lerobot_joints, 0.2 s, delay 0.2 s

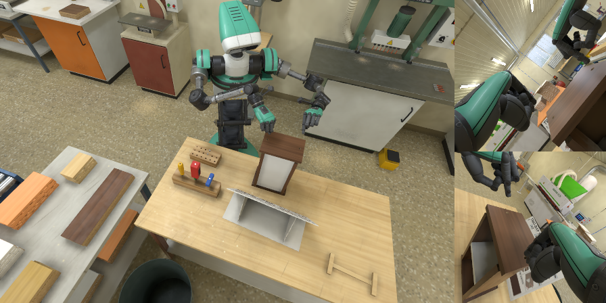R joints 89 7 -54 80 42 -78 34, 607 94 383, 28 13 -95, 86 42 31, 0, tips 21 44 81, 17 48 125, 6 44 74, -10 40 66, -22 39 60. L joints 72 63 -46 93 -70 28 136, 648 246 420, 73 -33 -60, -37 55 -75, 0, tips 21 -44 81, 17 -48 124, 6 -44 74, -10 -40 66, -22 -39 60. Torso joints 265. Base. Camera 1328 -201 1209, -60 8 -80, 9 100 3
{"right_j1.pos": 88.9, "right_j2.pos": 7.2, "right_j3.pos": -54.2, "right_j4.pos": 80.2, "right_j5.pos": 42.2, "right_j6.pos": -77.7, "right_j7.pos": 33.8, "right_grip.pos": 0, "right_thumb_x.pos": 21.1, "right_thumb_y.pos": 44.4, "right_thumb_z.pos": 80.6, "right_index_x.pos": 17.1, "right_index_y.pos": 48.0, "right_index_z.pos": 124.6, "right_middle_x.pos": 6.3, "right_middle_y.pos": 43.7, "right_middle_z.pos": 74.0, "right_ring_x.pos": -10.2, "right_ring_y.pos": 40.3, "right_ring_z.pos": 66.0, "right_little_x.pos": -22.2, "right_little_y.pos": 38.8, "right_little_z.pos": 59.7, "left_j1.pos": 72.1, "left_j2.pos": 63.3, "left_j3.pos": -46.0, "left_j4.pos": 92.6, "left_j5.pos": -70.2, "left_j6.pos": 27.6, "left_j7.pos": 135.9, "left_grip.pos": 0, "left_thumb_x.pos": 21.3, "left_thumb_y.pos": -44.2, "left_thumb_z.pos": 80.6, "left_index_x.pos": 17.3, "left_index_y.pos": -47.5, "left_index_z.pos": 124.4, "left_middle_x.pos": 6.1, "left_middle_y.pos": -43.6, "left_middle_z.pos": 74.5, "left_ring_x.pos": -9.9, "left_ring_y.pos": -40.4, "left_ring_z.pos": 65.7, "left_little_x.pos": -22.5, "left_little_y.pos": -38.8, "left_little_z.pos": 60.0, "t1.pos": 264.9, "forward.pos": 0.0, "left.pos": 0.0, "turn_left.pos": 0.0}

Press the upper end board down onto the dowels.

{"right_j1.pos": 88.9, "right_j2.pos": 7.2, "right_j3.pos": -54.2, "right_j4.pos": 80.2, "right_j5.pos": 42.3, "right_j6.pos": -77.7, "right_j7.pos": 33.8, "right_grip.pos": 0, "right_thumb_x.pos": 21.6, "right_thumb_y.pos": 44.2, "right_thumb_z.pos": 80.6, "right_index_x.pos": 17.0, "right_index_y.pos": 47.0, "right_index_z.pos": 124.9, "right_middle_x.pos": 6.3, "right_middle_y.pos": 43.7, "right_middle_z.pos": 73.9, "right_ring_x.pos": -10.4, "right_ring_y.pos": 40.1, "right_ring_z.pos": 66.7, "right_little_x.pos": -22.2, "right_little_y.pos": 37.9, "right_little_z.pos": 59.7, "left_j1.pos": 85.4, "left_j2.pos": 55.7, "left_j3.pos": -53.4, "left_j4.pos": 80.5, "left_j5.pos": -77.1, "left_j6.pos": 47.0, "left_j7.pos": 147.3, "left_grip.pos": 0, "left_thumb_x.pos": 21.4, "left_thumb_y.pos": -43.7, "left_thumb_z.pos": 80.8, "left_index_x.pos": 17.2, "left_index_y.pos": -48.0, "left_index_z.pos": 124.1, "left_middle_x.pos": 6.1, "left_middle_y.pos": -44.0, "left_middle_z.pos": 74.6, "left_ring_x.pos": -9.9, "left_ring_y.pos": -40.4, "left_ring_z.pos": 65.6, "left_little_x.pos": -21.7, "left_little_y.pos": -38.2, "left_little_z.pos": 60.8, "t1.pos": 264.9, "forward.pos": 0.3, "left.pos": 0.1, "turn_left.pos": 0.0}
